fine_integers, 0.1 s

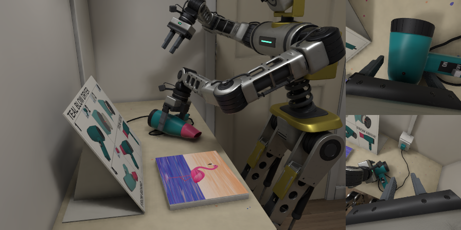R 420 -248 1119, 60 6 -80, 50 -81 32, 40. L 456 -82 832, 37 2 -93, -71 -64 -29, 100. Base. Camera 631 991 1248, -17 -93 -32, -98 19 -4
41989,-24809,111908,26966,9115,9354,4015,45644,-8234,83209,-26518,12333,-4955,10042,0,0,0

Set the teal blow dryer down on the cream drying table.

42069,-24882,111827,26980,9115,9351,4015,45236,-8581,82364,-26526,12477,-4703,10168,-7,1,-2
